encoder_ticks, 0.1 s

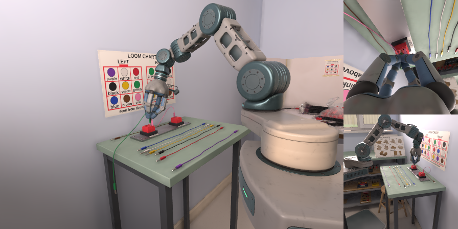R joints 77 -36 33 87 -37 53 -92, 515 -335 944, 24 26 -93, 9 95 29, 1, tips 0 -8 158, 11 0 157, 0 11 160, -9 0 161. Torso joints 579. Base. Camera 239 434 1120, 22 -95 -22, -98 -22 -4
2922,1635,2420,3038,1627,2655,1003,1,0,-8,158,11,0,157,0,11,160,-9,0,161,579,0,0,2048

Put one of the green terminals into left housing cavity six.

2926,1627,2424,3050,1638,2643,991,0,0,-1,154,4,0,154,0,-2,153,7,0,153,578,0,0,2048
